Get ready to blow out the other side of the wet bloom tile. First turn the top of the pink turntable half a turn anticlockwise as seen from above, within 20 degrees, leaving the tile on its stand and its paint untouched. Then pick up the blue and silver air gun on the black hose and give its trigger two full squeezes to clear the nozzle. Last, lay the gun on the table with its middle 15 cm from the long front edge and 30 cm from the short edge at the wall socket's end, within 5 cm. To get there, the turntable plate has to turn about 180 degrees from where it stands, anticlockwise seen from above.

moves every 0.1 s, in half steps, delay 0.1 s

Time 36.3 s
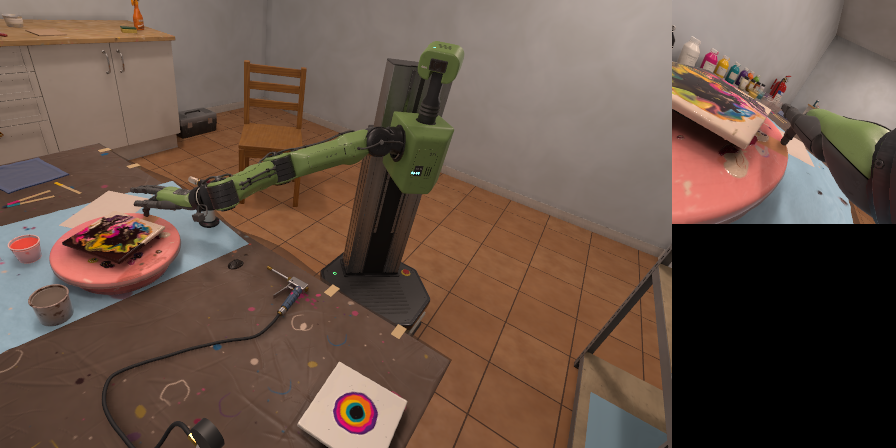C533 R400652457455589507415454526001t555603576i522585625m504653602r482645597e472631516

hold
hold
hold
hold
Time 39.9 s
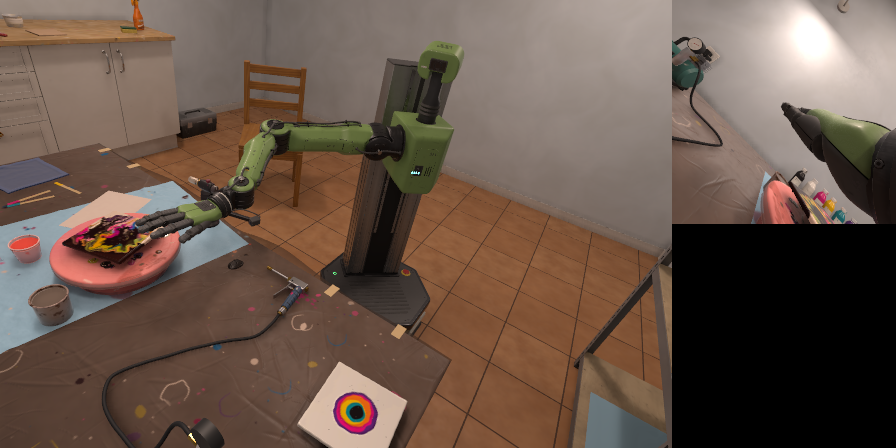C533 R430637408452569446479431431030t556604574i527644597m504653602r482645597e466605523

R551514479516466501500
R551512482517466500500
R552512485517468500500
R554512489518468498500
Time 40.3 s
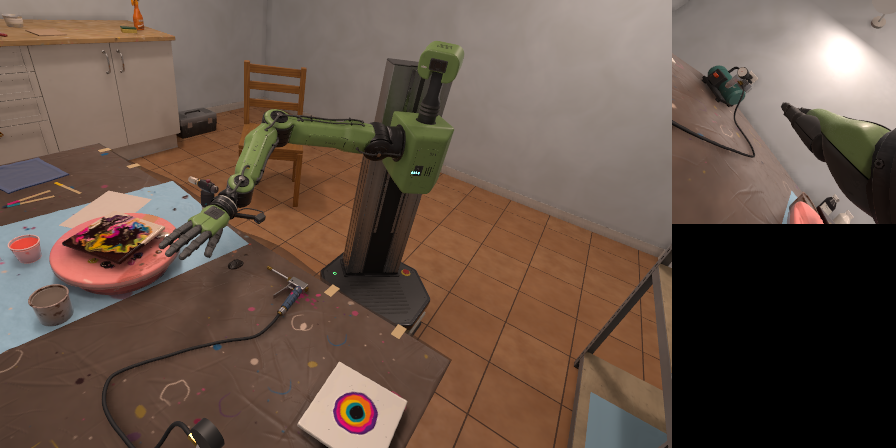C533 R441640404466576444499440420030t556604574i527644597m504653602r482645597e468597519

R556512490518470498500
R556510493521470498500
R559510495523470499500
R560510498523472499500
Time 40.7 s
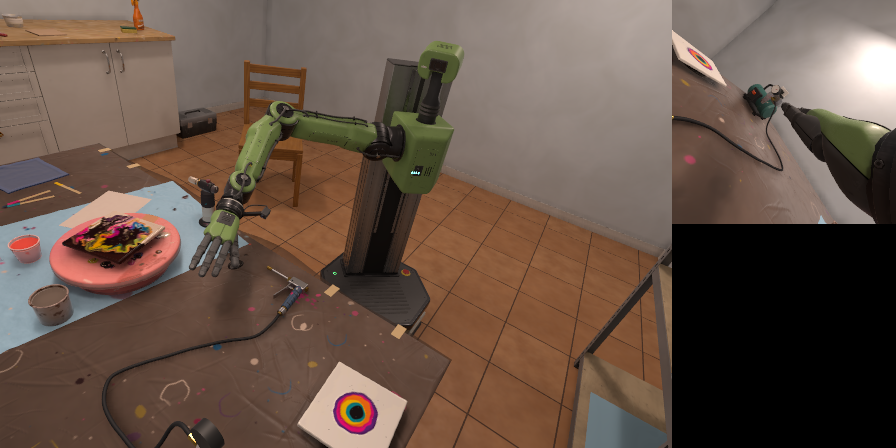C533 R454643402480584450518453413030t556604574i527644597m504653602r482645597e472589513

R559510502523472499500
R560510505524472497500
R561508506526474498500
R562506509526474498500
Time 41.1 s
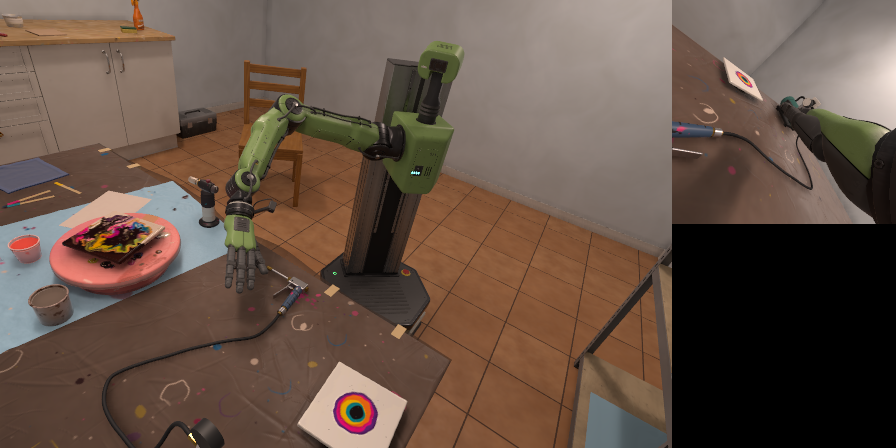C533 R468646403490592463537469412030t556604574i527644597m504653602r482645597e478582506

R562506512526474498500
R563506514527474499500
R565506515527476499500
R564506517527478499500
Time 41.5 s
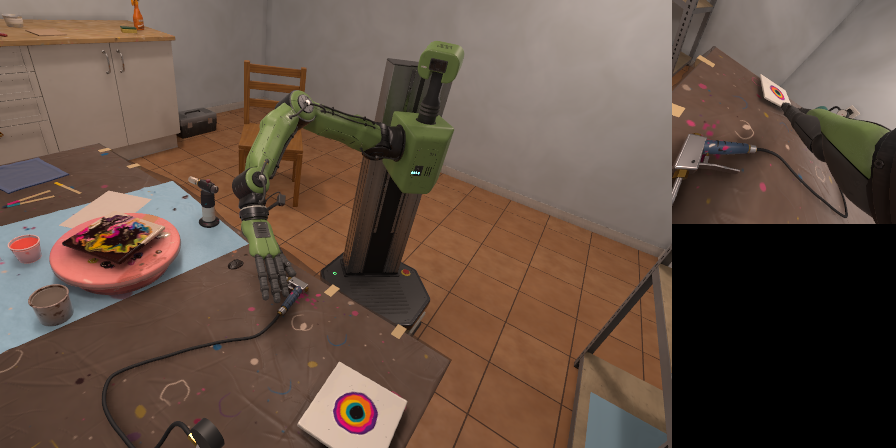C533 R482648406496598482554487417030t556604574i527644597m504653602r482645597e485577499

R558504518526478501500
R546502517523482501500
R534502514517488500500
R519500508508494498500
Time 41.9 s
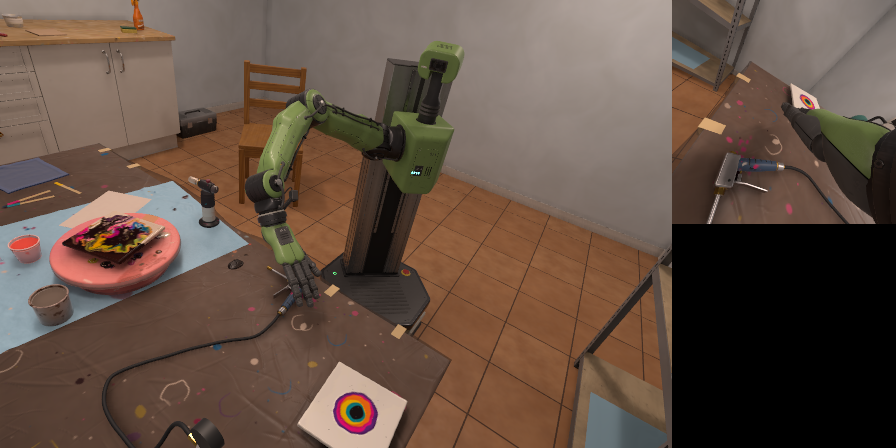C533 R494649411497600499565502424030t556604574i527644597m504653602r482645597e492574493

R505500503503498499500
hold
hold
hold
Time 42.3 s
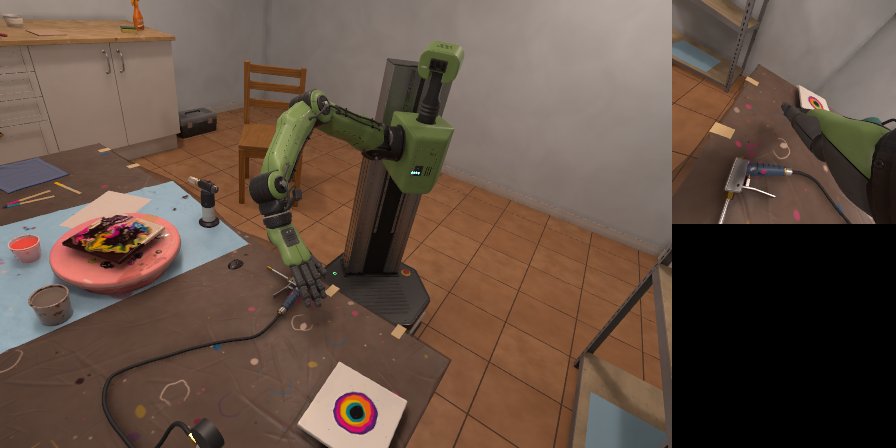C533 R495649412497600502567504426030t556604574i527644597m504653602r482645597e493574492

hold
Rt514488507i499494507m500496504r500499501
Rt523461524i497482517m500485513r501492508
Rt510431541i496472522m500471519r503482515
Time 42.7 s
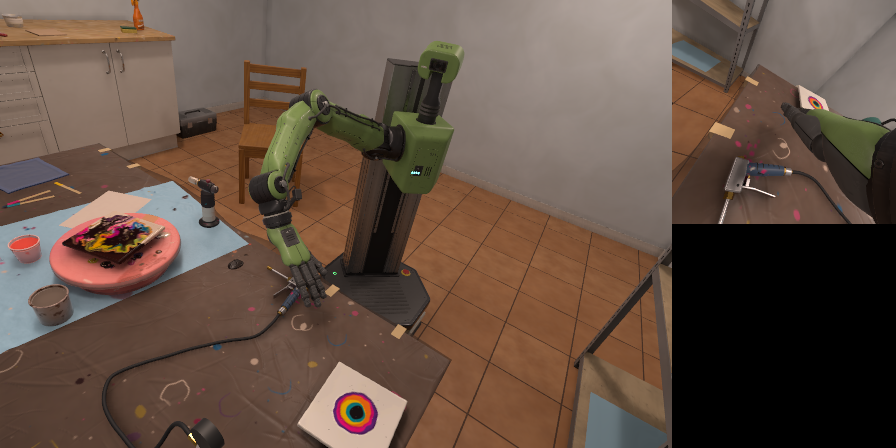C533 R495649412497600502567504425032t563599578i526641600m504651604r482644598e493574492

Rt471411544i496472519m500461518r504476518
Rt441418527i497480511m500470511r504477514
Rt451448510i498488506m500482505r502484508
Rt470474498m500493501r501486505
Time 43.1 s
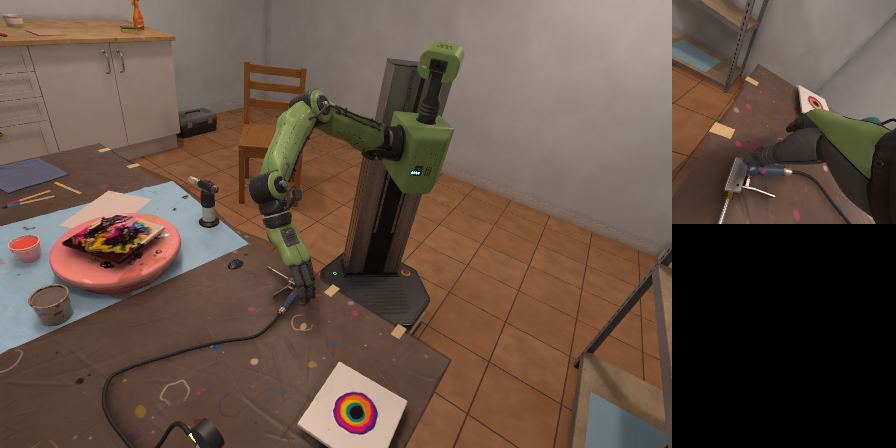C533 R495649412497600502567503425092t535504626i521610623m504611625r487618618e492574492

Ri500497501
Rt494496499
hold
hold
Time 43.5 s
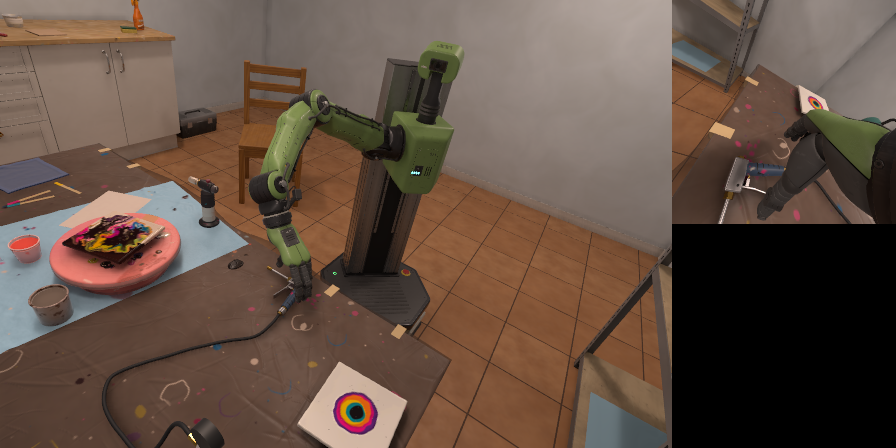C533 R495649412497600502567503425096t517488623i521603625m504607625r487607621e492574492

Rt499500500
hold
hold
hold
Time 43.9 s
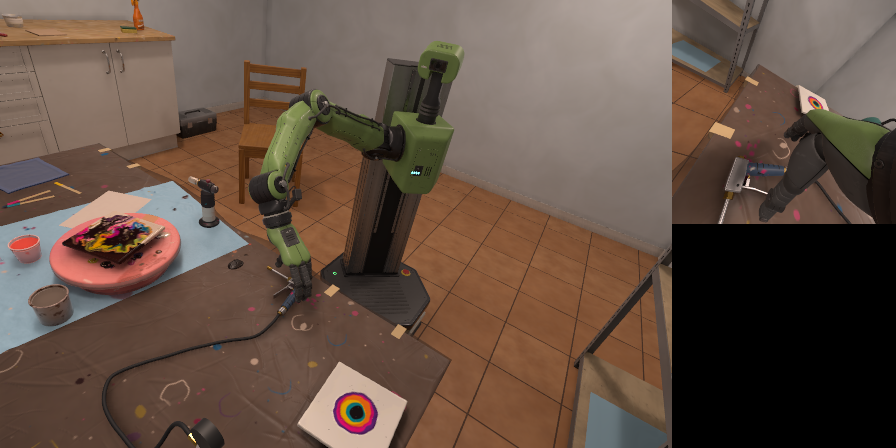C533 R495649412497600502567503425096t515488623i521603625m504607625r487607621e492574492

hold
hold
hold
hold
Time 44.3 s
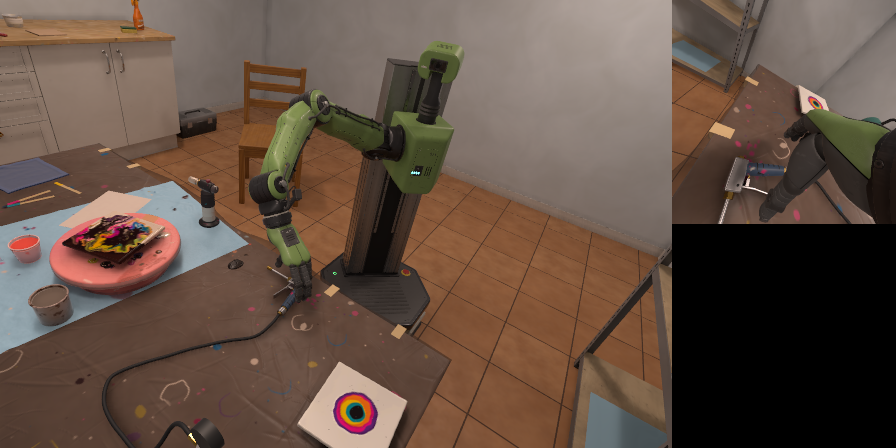C533 R495649412497600502567503425096t515488623i521603625m504607625r487607621e493574492

hold
hold
hold
hold
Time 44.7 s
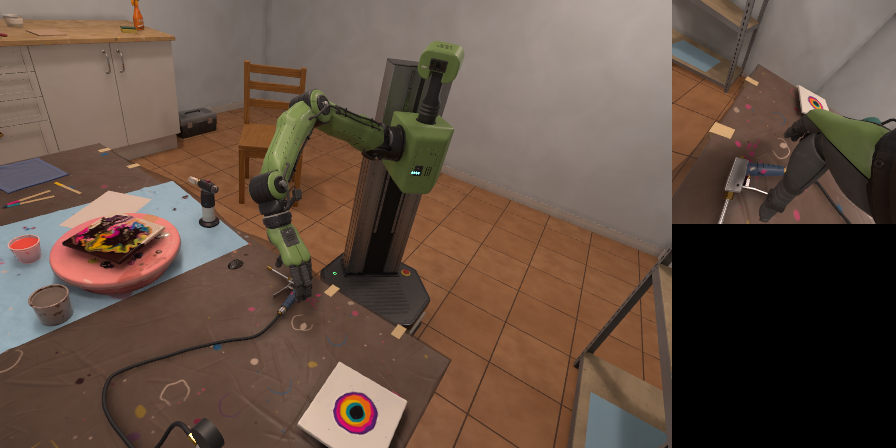C533 R495649412497600502567503425096t515488623i521603625m504607625r487607621e493574492

hold
hold
hold
hold
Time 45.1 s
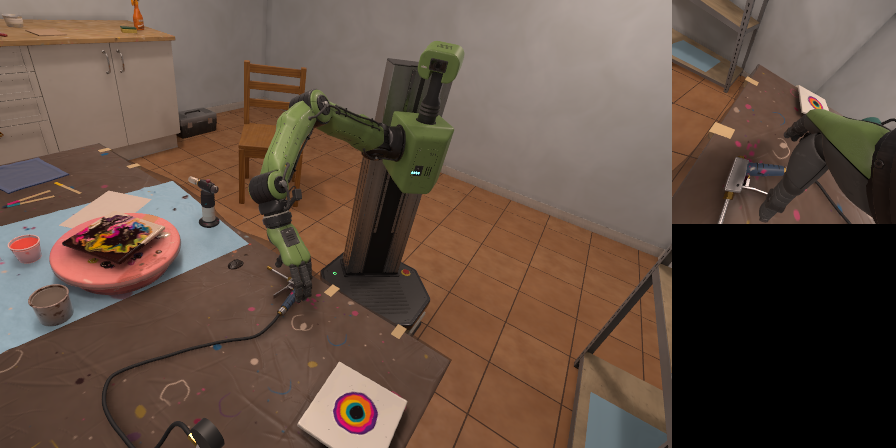C533 R495649412497600502567503425096t515488623i521603625m504607625r487607621e493574492

hold
hold
hold
hold
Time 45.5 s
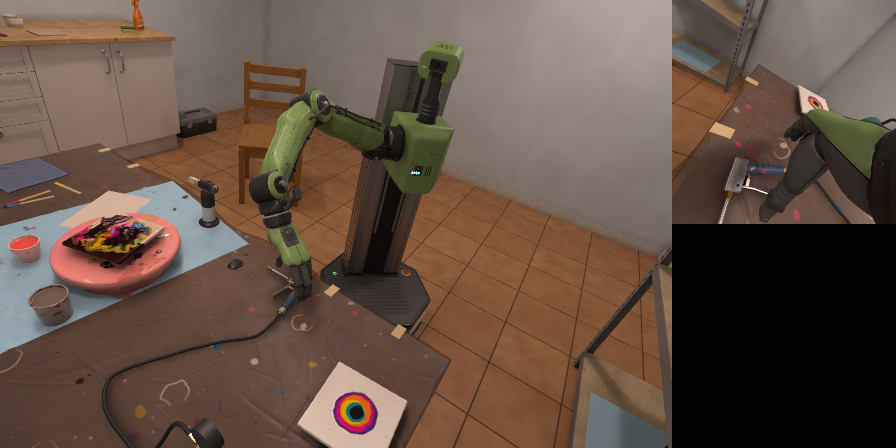C533 R495649412497600502567503425096t515488623i521603625m504607625r487607621e493574492

hold
hold
R499512497499502502500t500501500i500501500r500495500
R497528493498506506500t500505502i500498501m500498501
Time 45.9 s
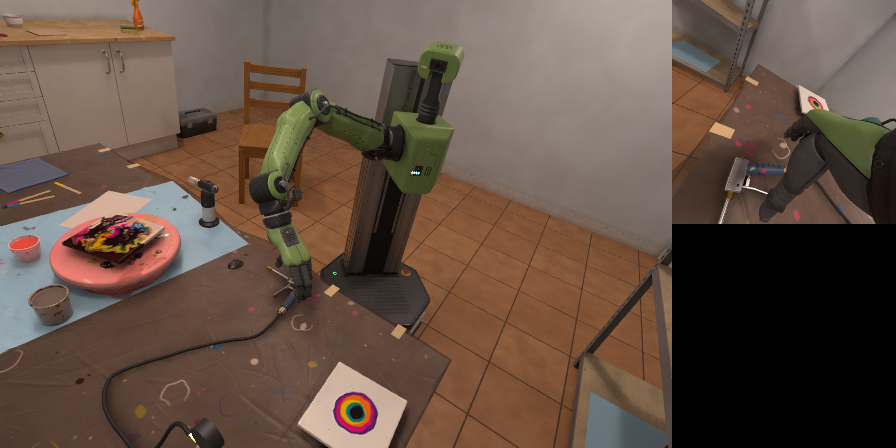C533 R495649411497600502566503425096t515488623i521603625m504607625r487607621e493574492

R496540492498508506500t500503501i500499500m500496500
R497546493498512506500t500506502m500499500
R498542496498514503500t500509502i500499500m500499500
R500534500500514500500t500501500i500505499
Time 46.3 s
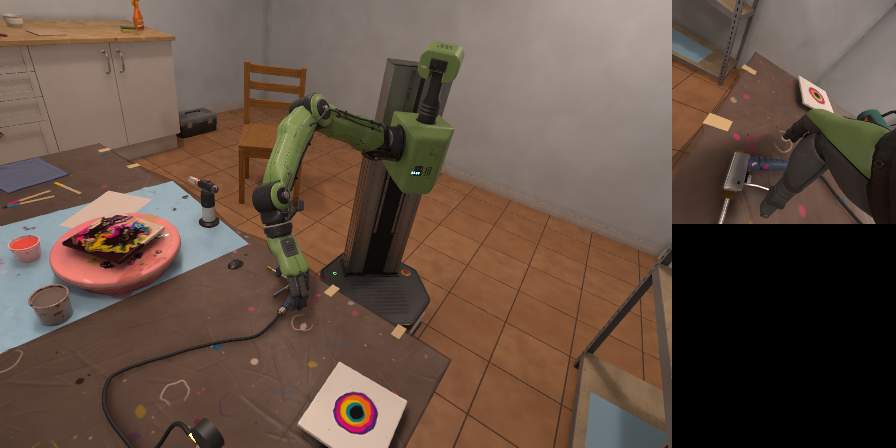C533 R494658410493600501560505421093t515493625i521598627m504604625r487602621e493576490

R502526501500512500500t500503501i500503499m500498500
R501518498500508500500t500495499i500504499m500498500
R500510500t500501500i500503499m499500500
Rt500506501i500501500m500499500
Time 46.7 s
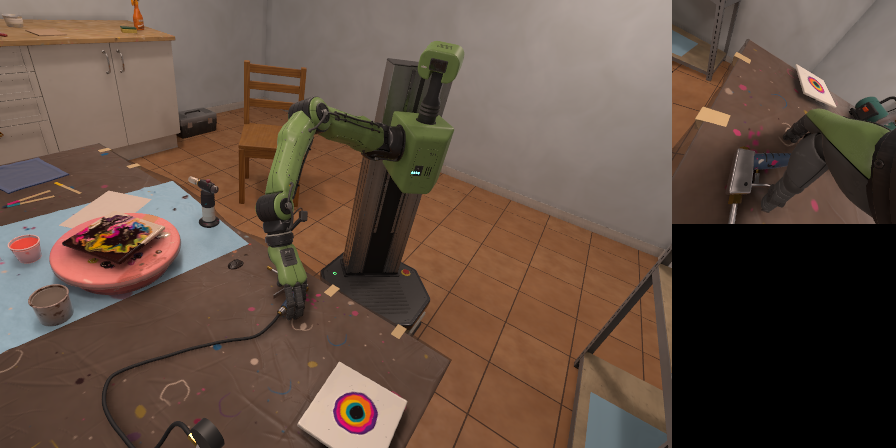C533 R494663410493600502554505416091t515494625i521599626m504603626r487602621e493578490

Rt500511502i500497501m500498500
Rt500495499i500502499m500499500
hold
Rt500491498
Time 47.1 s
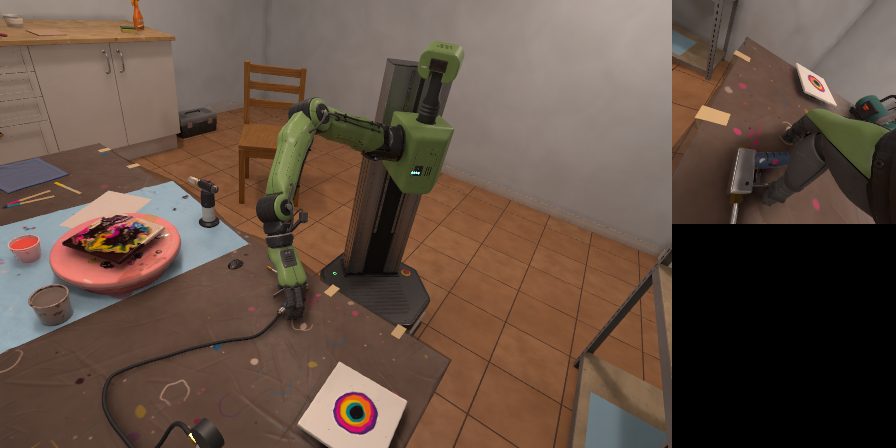C533 R494663410493600502554505416087t515498626i521598627m504602626r487602621e493578490

Rt500502499i500502499m500496500r500494500
R501500503t500511500i500495499m500489500r500487500
R499500504500498500500t500511500m500489500r500487500
R498500503500496500500t500510500m500489500r500487500
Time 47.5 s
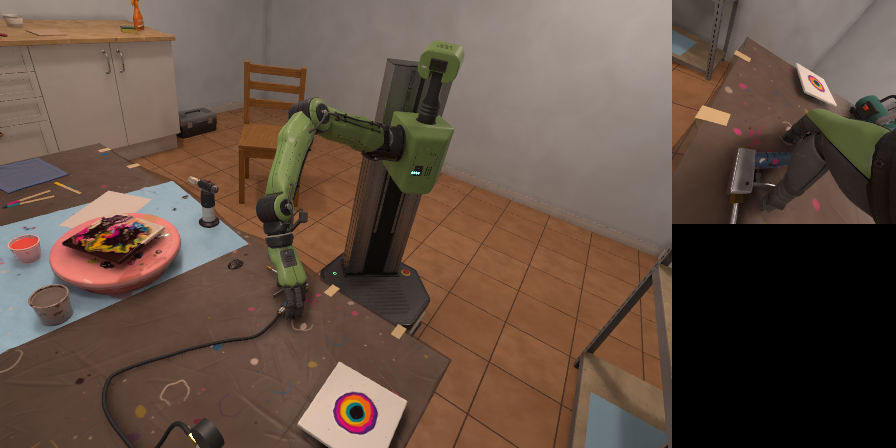C533 R494663410493600502554505416079t515500625i520594627m504595626r487593621e492578490

R498500503500496500500t500511500i501494499m500488500r500487500
R498500503500496500500t500511500i501491500m500488500r500487500
R499500504500496500500t499500500i500490500m500488500r500498500
R499500504t499496500i500490500m500494500r500503500
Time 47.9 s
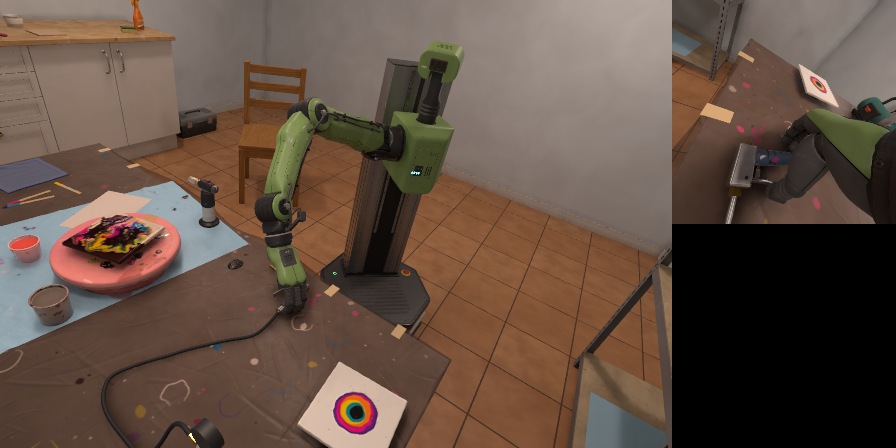C533 R494663411493600501557505418058t516510625i521585626m504581626r487580621e492578490

R498500503500496500500t499498500i500494500m500498500r500501500
R498500503t500505499i500501499m500500499
R499500504500496500500t501512499i500501499m500498499r500499500
R499500504t501515499i500498500m500496499r500498500
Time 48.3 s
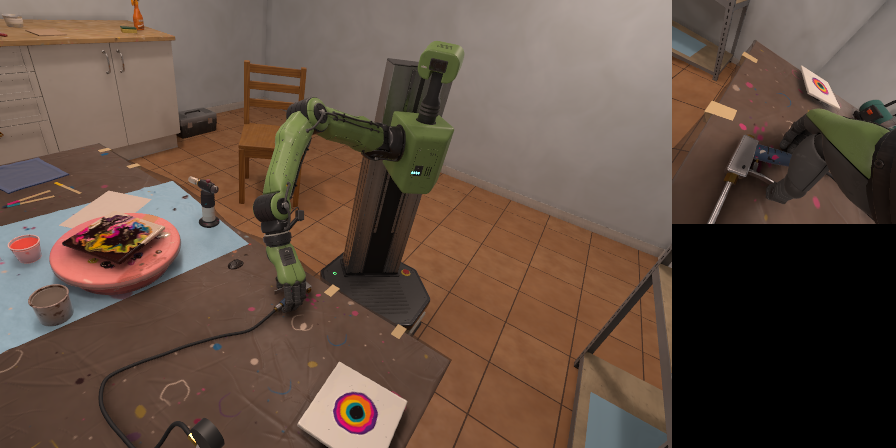C533 R493664412493600501559505419054t515510624i521580625m504577625r487581622e491578491

R498500503500498500500t500511499i500496500m500495499
R498500503500496500500t500510499i500495500m500491499
R499500504500496500500t499510499i500496499m500489498r501498500
R499500504500496500500i500497500
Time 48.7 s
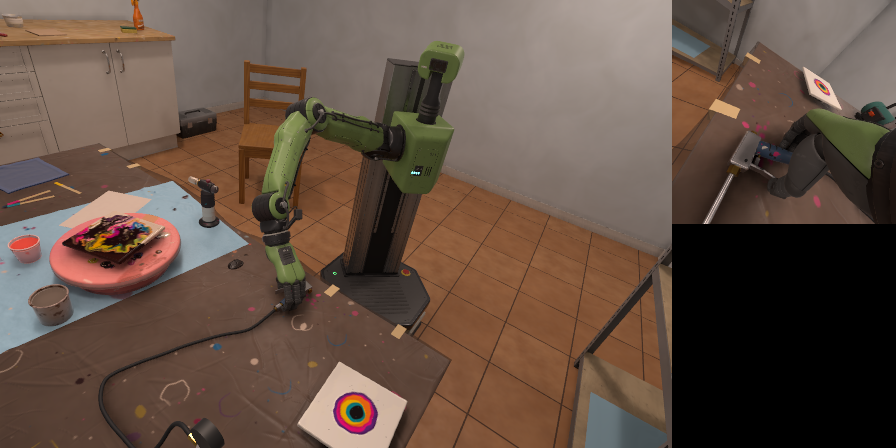C533 R493664413492600501561505421047t516515624i521576625m504578626r487581622e490579492

R499502504t499510499i500497500
R498502503500498500500m501490498r500498500
R498500503500496500500t498511499m501489498
R498500503
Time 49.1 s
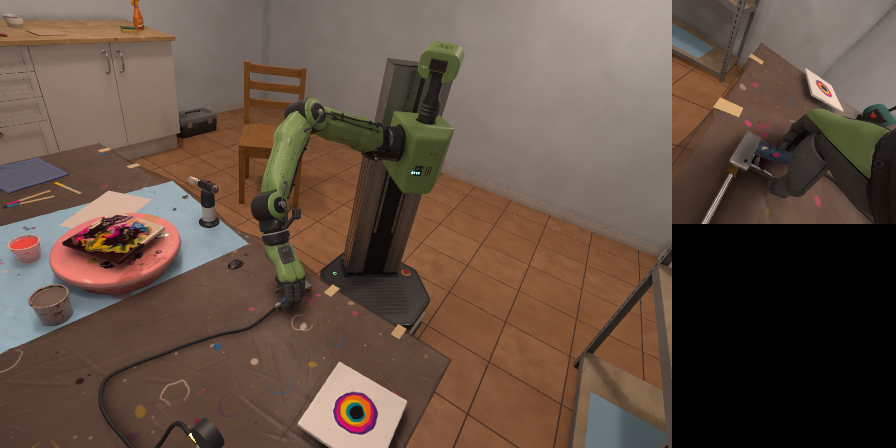C533 R492664413493600500563505423044t516515624i521573625m503576626r488579622e490579492

hold
Rr500498500
hold
hold
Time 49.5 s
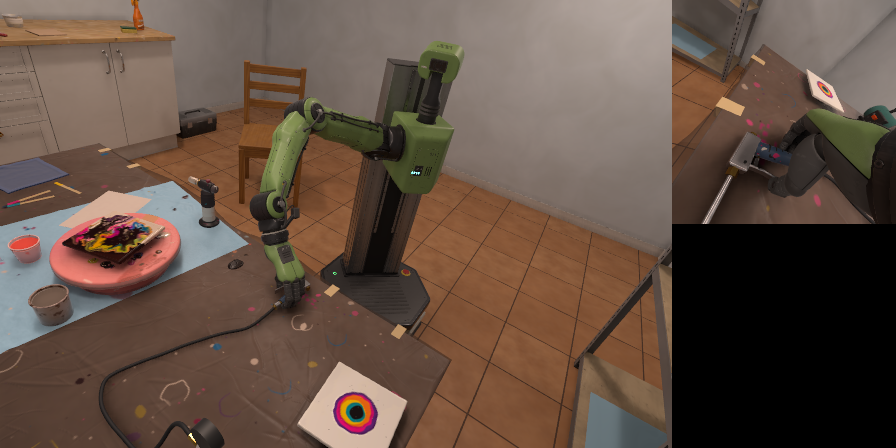C533 R492664414493600500564505423043t516516624i521573625m504575626r488578622e490579492

hold
Rt498512499i500499500r500498500
hold
hold
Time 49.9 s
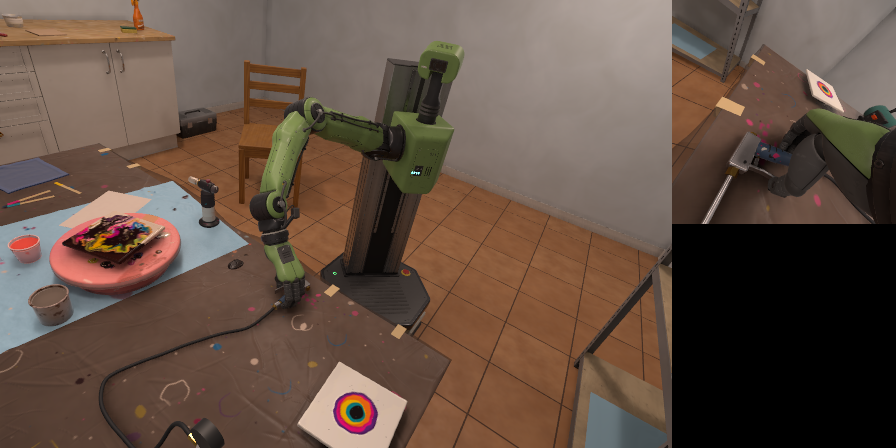C533 R492664414493600500564505423042t516516625i521572625m504575626r488578622e490579492

hold
hold
Rt497511498
hold
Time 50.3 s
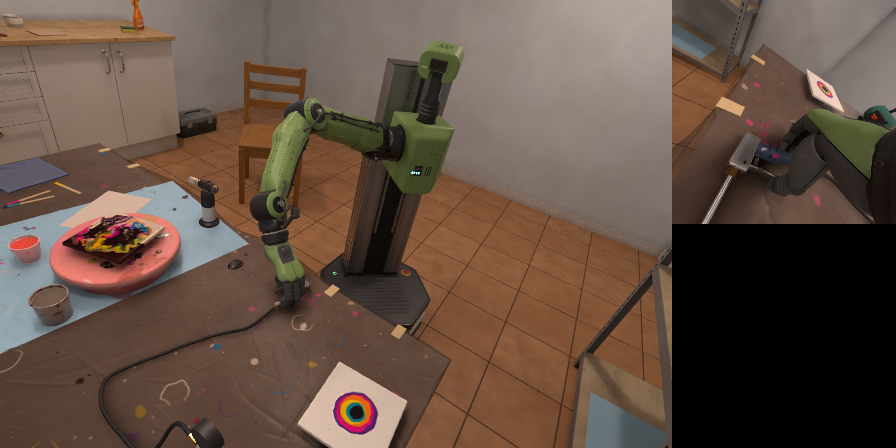C533 R492664414493600500564505423042t516517625i521572625m504575626r488577622e490579492

hold
hold
hold
hold
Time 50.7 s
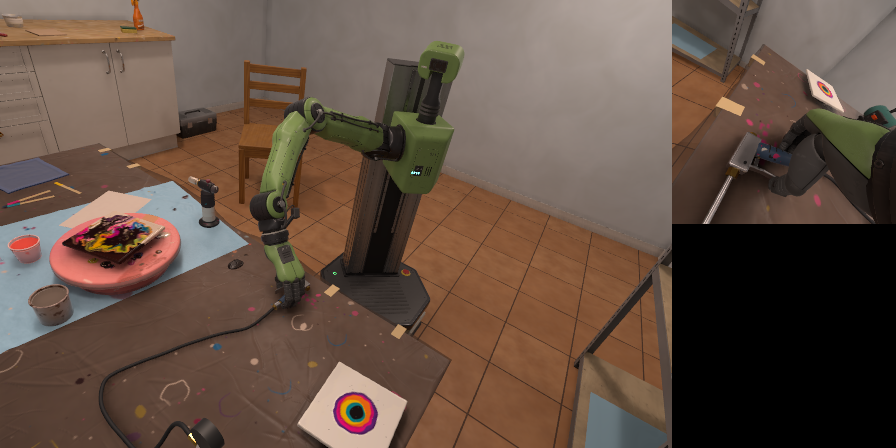C533 R492664414493600500564505423042t515517625i521572625m504575626r488578622e490579492

R500490500501500498500
R500478500501498496500
R501464498502498494500
R503454495502500494500t499512498i500495499m501489497r500498500
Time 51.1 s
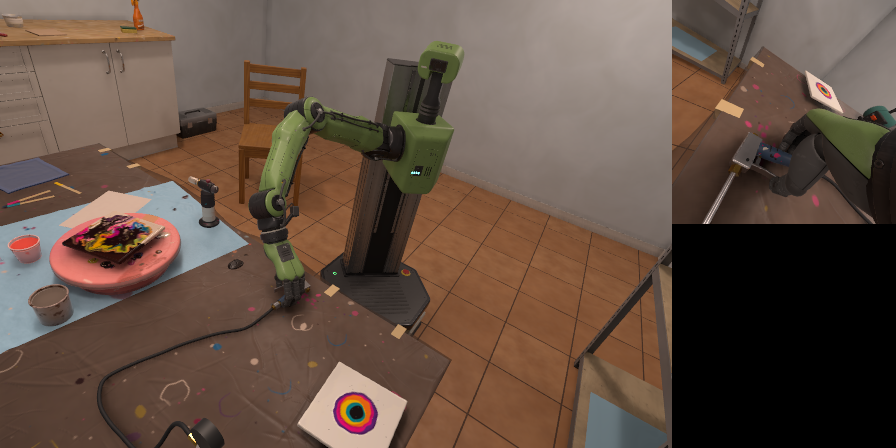C533 R492661414495600501564504424040t513518624i521572625m504574626r488576622e490578493

R510446482502506497500
R519444469503512499500
R531450456502522501500t503509499i500498500m499495500r500498500
R539460444499528504500t503506499i500498500m499498501
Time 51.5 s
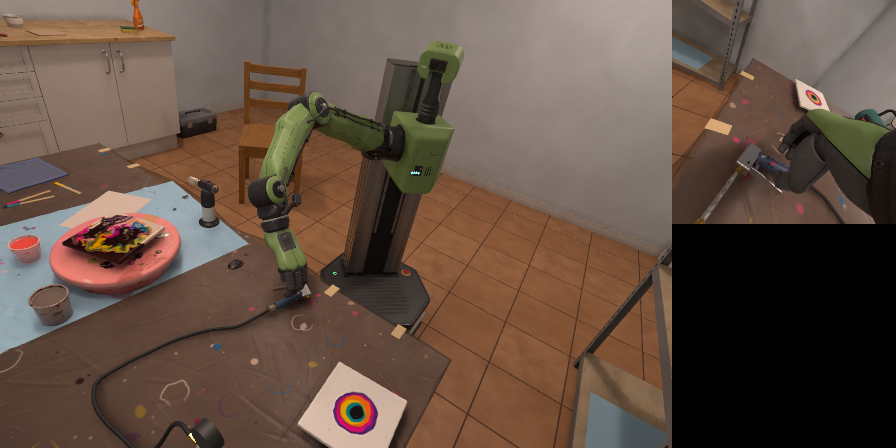C533 R495649409497600503559504420022t513529623i521568624m505563623r488575622e495573490

R538476446498528503500t502499502i500499501m499499502r500495500
R523490467t500498502i500498501m500497501r500495500
R506498492497504501500t500498502i500498501m500497501r500495500e508498496
Rt500502500i500496500m500495500r500495500
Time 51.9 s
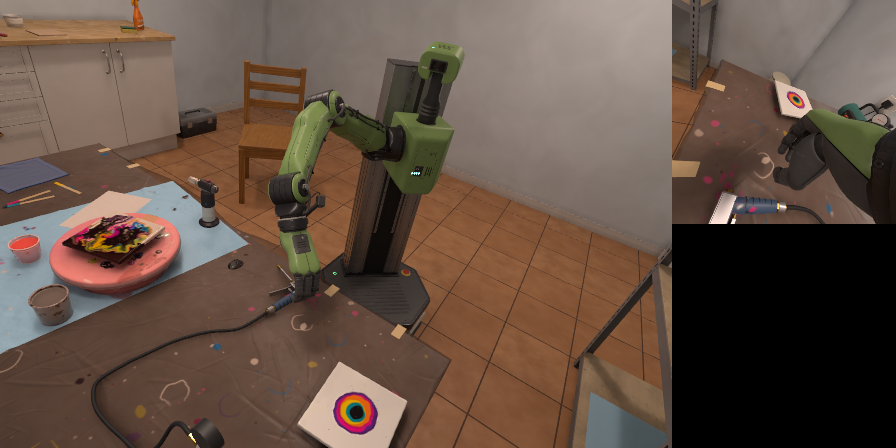C533 R502645400495600503546504411019t515530624i521566625m504561625r488570622e502571486

Rt500504500i500495500m500495500r500495500
R502502501500500500500t500504500i500495500m500495500r500495500
Rt500503500i500495500m500495500r500495500
R500500500t500504500i500495500m500495500r500495500
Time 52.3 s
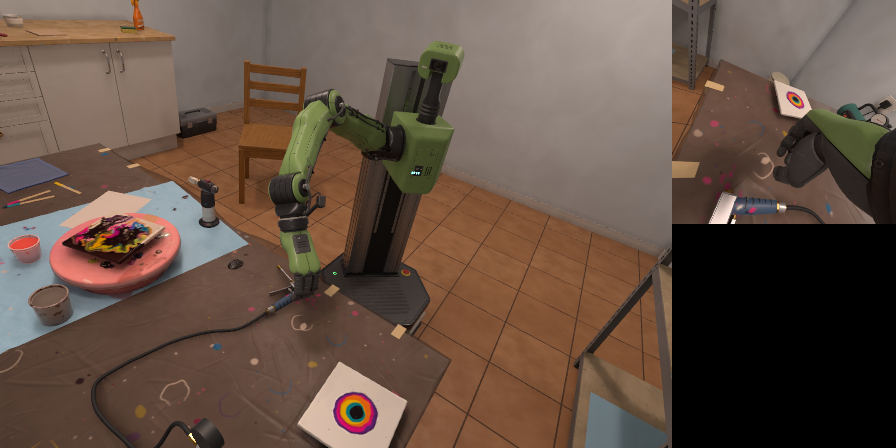C533 R501645400495600502546504411009t515533624i521560625m504555625r488564622e502570486

Rt500504500i500495500m500496500r500495500
Rt500504500i500495500r500495500
Rt500504500i500495500r500495500
Rt500504500i500495500r500495500
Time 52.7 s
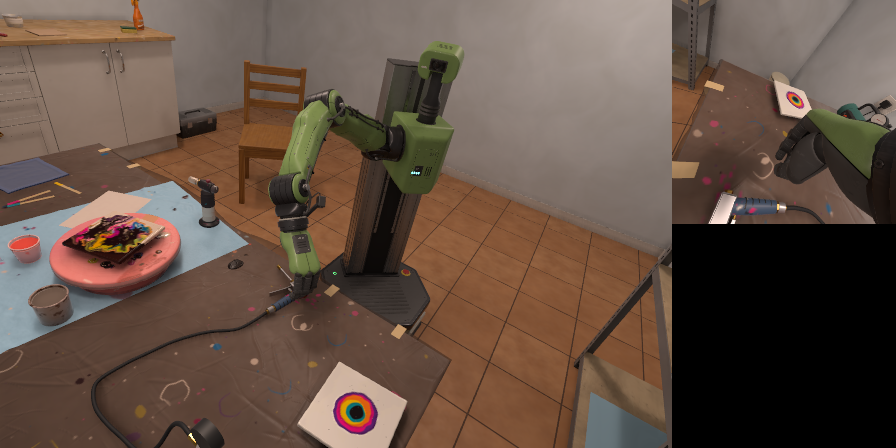C533 R501645400495600502546504411000t515538624i521555626m504551625r488558622e502570486

Rt500504500r500494500
Rt500501500m500499500
Rt501506498i500495498m500498499
Rt501510496i499493497m500497498
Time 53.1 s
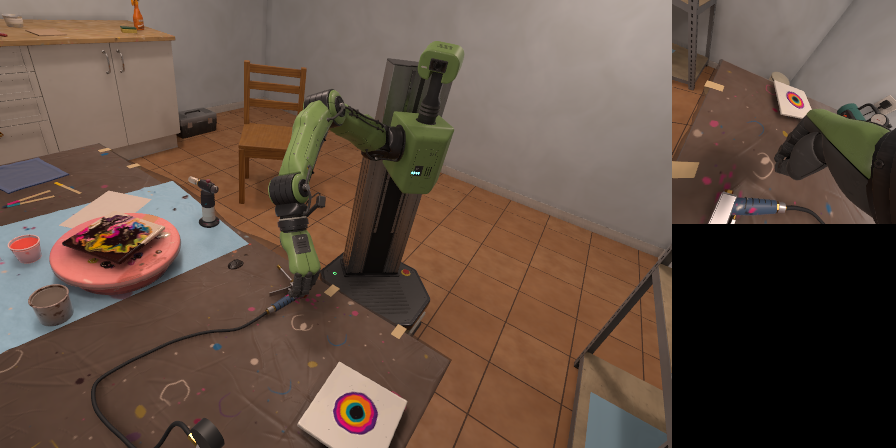C533 R501645400495600502546504411000t515540625i521552626m504550625r488551622e502570486

Rt501513495i499492496m500497498
Rt500503499i499497499m501500500
Ri500497499
Ri500497499
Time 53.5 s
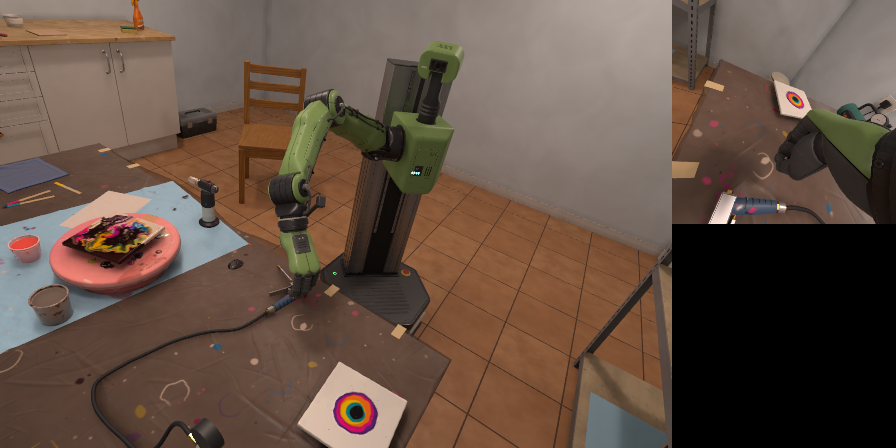C533 R501645400495600502546504411000t514542624i521551626m504549625r488551622e502570486

Rm500499500
hold
hold
hold
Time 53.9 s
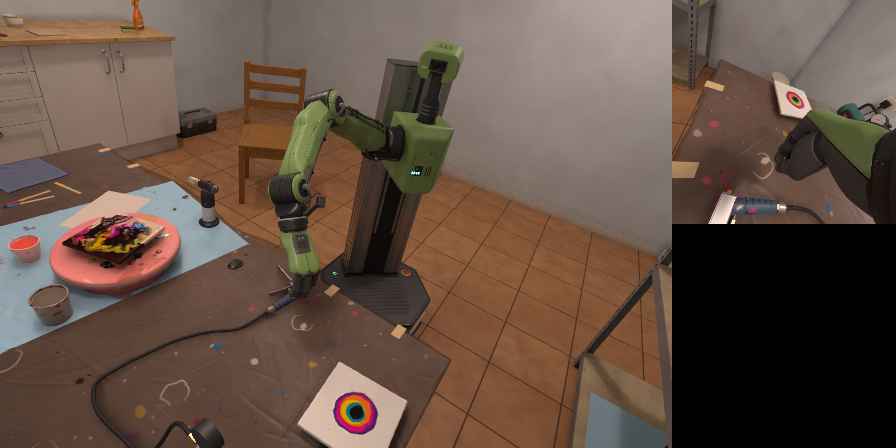C533 R501645400495600502546504411000t515541624i521551625m504549625r488551622e502570486

hold
hold
hold
hold
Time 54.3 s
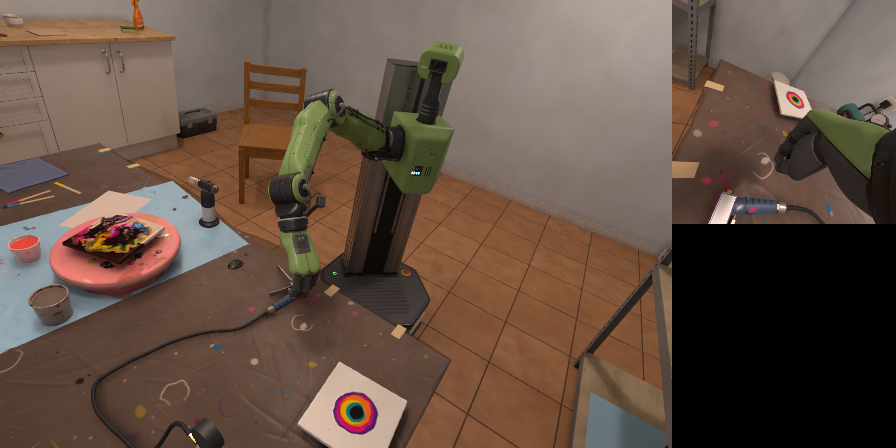C533 R501645400495600502546504411000t515541624i521551625m504549625r488551622e502570486

hold
hold
hold
hold
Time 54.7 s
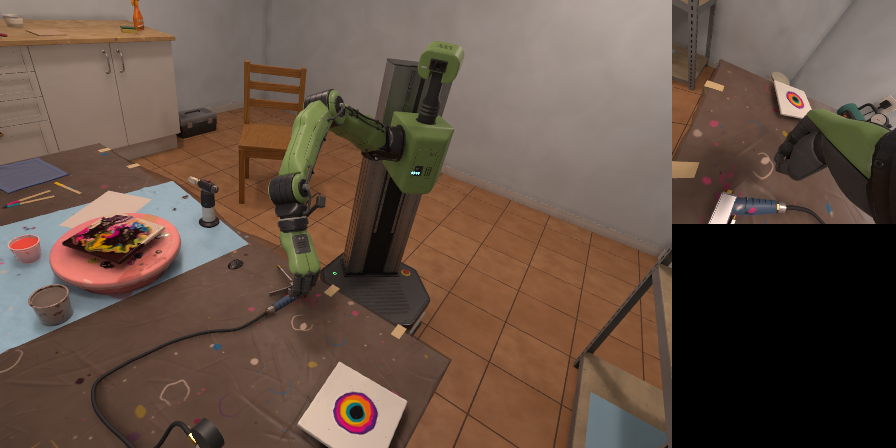C533 R501645400495600502546504411000t515541624i521551625m504549625r488551622e502570486

hold
hold
hold
hold
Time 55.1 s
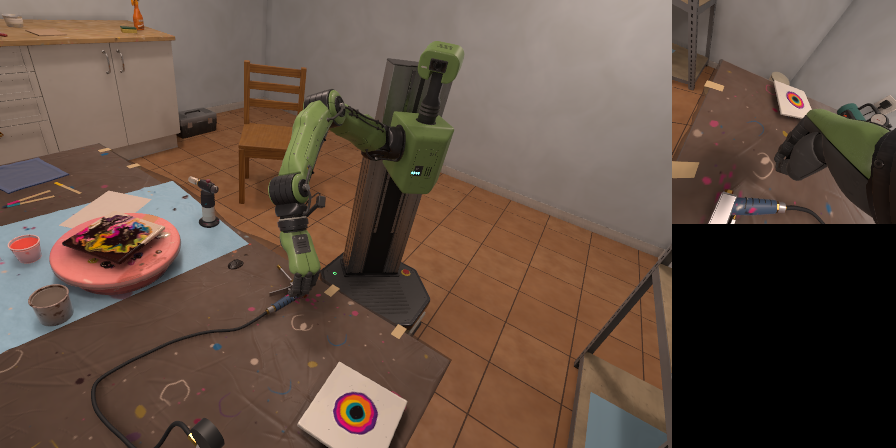C533 R501645400495600502546504411000t515541624i521551625m504549625r488551622e502570486

hold
hold
hold
hold
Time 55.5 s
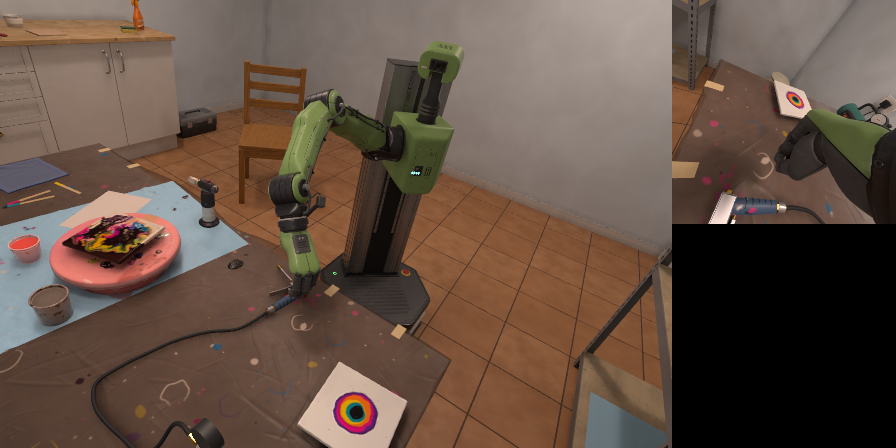C533 R501645400495600502546504411000t515541624i521551625m504549625r488551622e502570486

hold
hold
hold
hold
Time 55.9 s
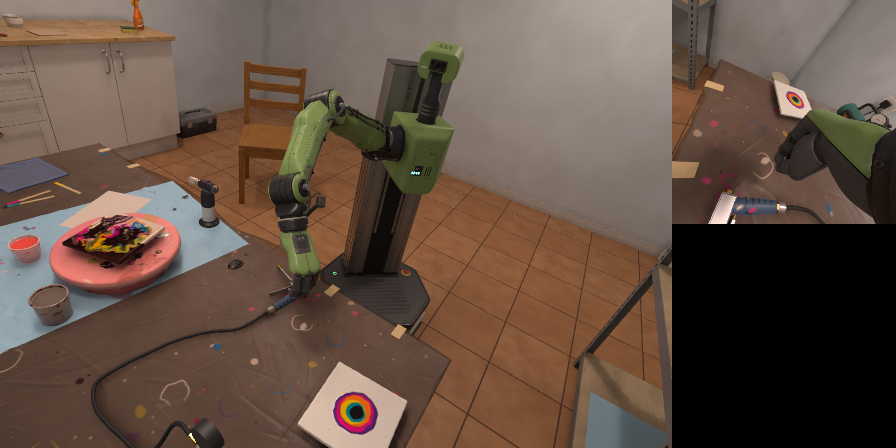C533 R501645400495600502546504411000t515541624i521551625m504549625r488551622e502570486

Rt500502499
hold
Ri500498499
hold
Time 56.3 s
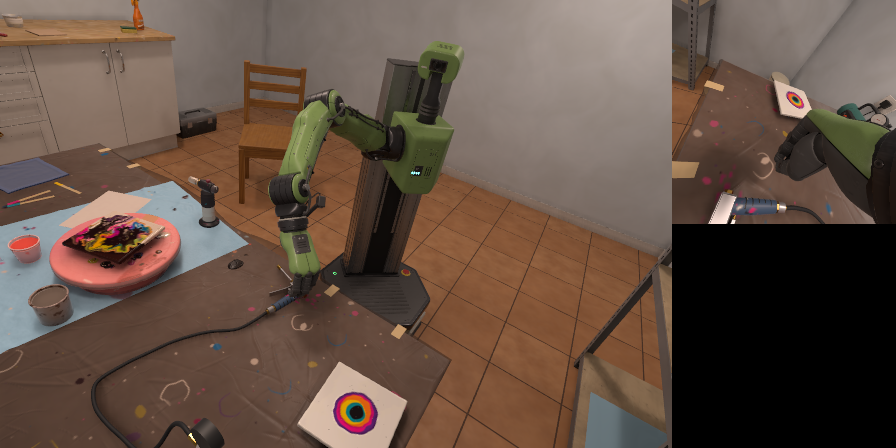C533 R501645400495600502546504411000t515541624i521551625m504549625r488551622e502570486

hold
hold
Rt501503499
Rt500495502i500505502m499506502r499508502
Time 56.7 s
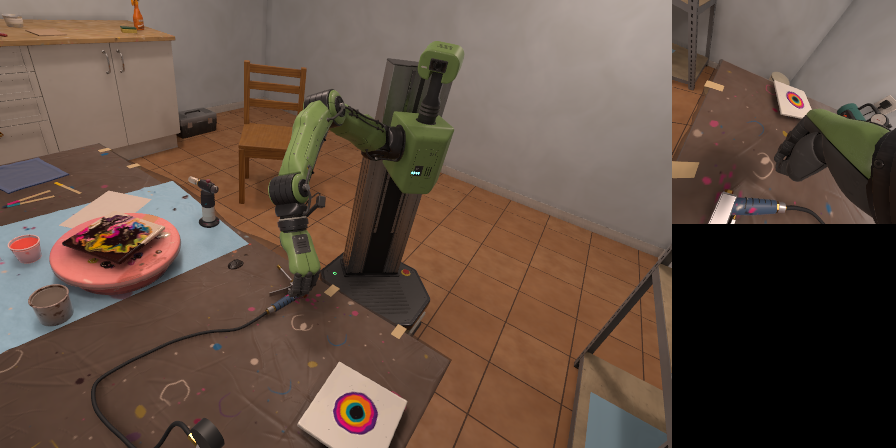C533 R501645400495600502546504411000t515541624i522551625m504549625r488551622e502570486

Rt500477504i501525505m499527505r498527505
Rt498457502i501546501m500546503r499548501
Rt501454498i499547497m500546499
Rt501467496r502525497
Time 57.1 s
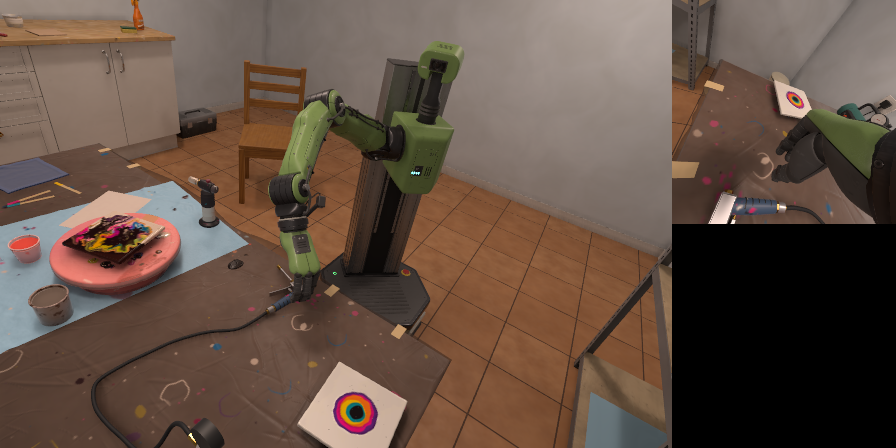C533 R501645400495600502546504411056t514512628i523584629m504583630r486586626e502570486

Rr501512497
Rt500494498m500507498r501508498
hold
hold
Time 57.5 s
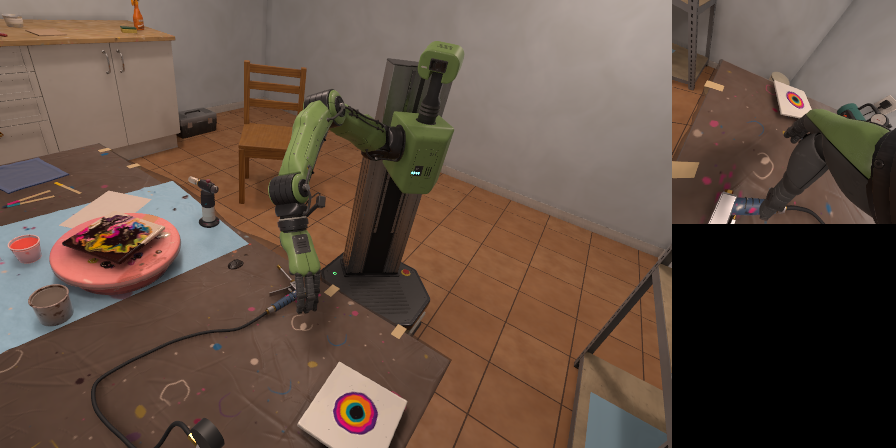C533 R501645400495600502546504411096t515489623i521604625m504605626r487605622e502570486

R493500510500492500500t500508501i500497500m500498499r500498500
R484502520499484502500t500510502i500496501m500489500r500489500
R476506532499476502500t500509501i500497500
R471512538499472502500i500501499m500495500r500496499
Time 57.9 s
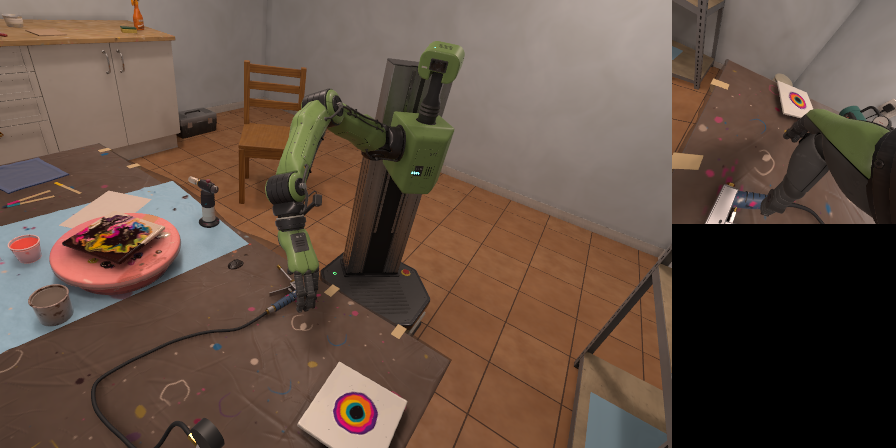C533 R499645403494600501553504415088t515496624i521597627m504600625r488600622e498571489

R468528539499474502500m500497500r500498500
R471542536500482500500r500499500
R480550525500494500500t500502500i500507498m500499500
R490550515500504500500t500507501i500504499m500499500
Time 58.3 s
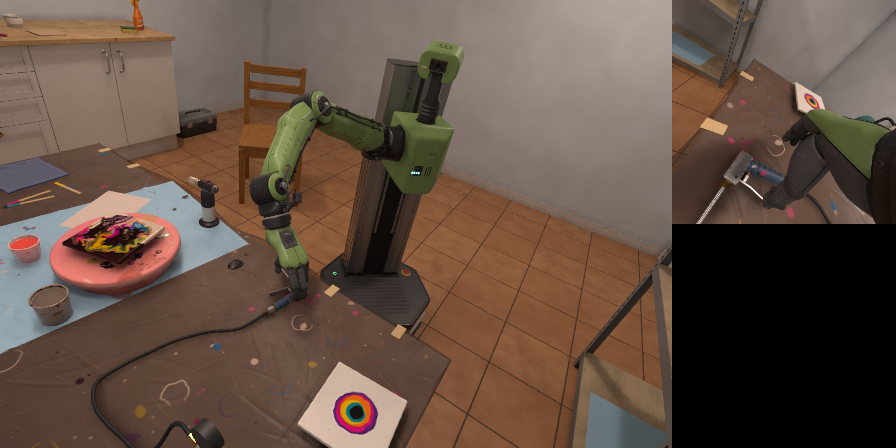C533 R492652411494600499566503425082t515499624i521595627m504595625r488596622e491576492

R497542505500510500500t500500501i500503498
R499536502500512500500t500498500
R500528500500512500500
R500522500500510500500
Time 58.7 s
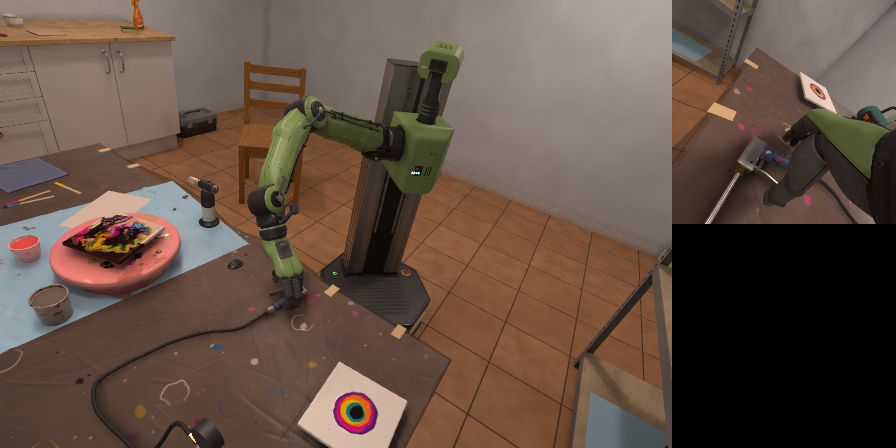C533 R491661412494600499561503420080t515500625i520595627m504595625r488596622e490579492

R500512500500506500500i501504498
R500504500i501506498
Rt500505501m500499500
Rt500510501i500503499m500497500
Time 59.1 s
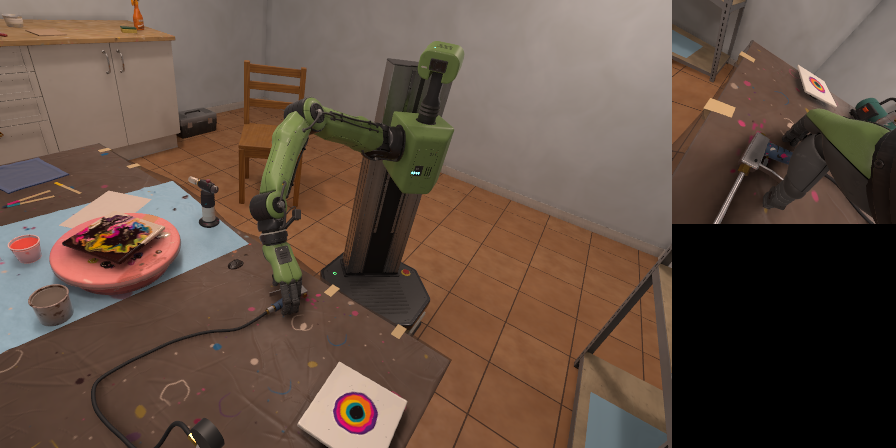C533 R491664412494600500557503418081t515499624i521595627m504595625r488596622e489579492

Rt500514501i499500500m500496500
hold
Rt500492499i500506498m500503500
Rt500488499i501497499
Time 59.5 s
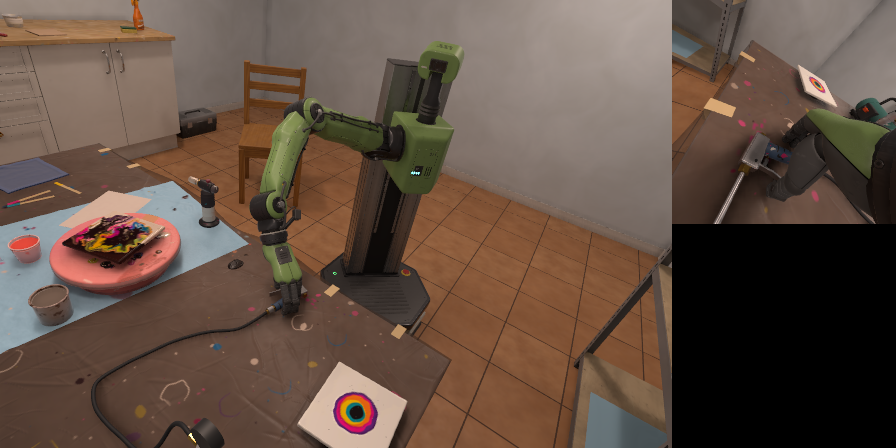C533 R491664412494600500558503418066t515512626i520594627m504591625r488596622e489579492

Rt500500499i501502498m500492500r500493500
Rt500508499i501496498m500488500r500489500
Ri500495499m500488500r500489500
Rt500510500i500490500m500488500r500488500
